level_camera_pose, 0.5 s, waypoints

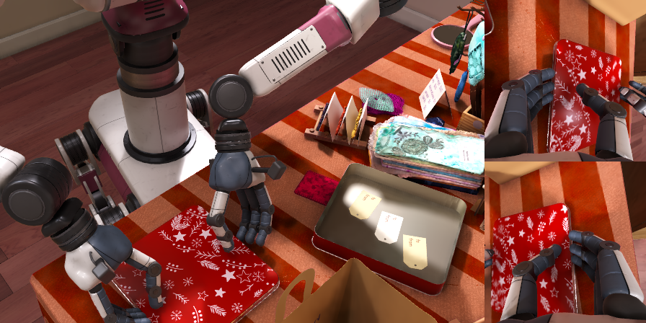R -143 682 387, 54 79 -28, -71 25 -66, 12, tips 0 -16 145, 23 15 146, 0 15 146, -23 16 147. L -2 678 513, 7 79 -61, -67 -42 -61, 34, tips 0 27 145, 23 -25 147, 0 -25 147, -23 -27 146. Camera 716, 0 70 72, 100 0 0
R464671347554579472429525434012t500500500i500500500m500500500r500500500 L500670378507579439433458439034t500500500i500500500m500500500r500500500

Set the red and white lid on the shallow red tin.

R465665347555579472429526435013t500499500r500497500 L499663378507578438433457439035r500502501
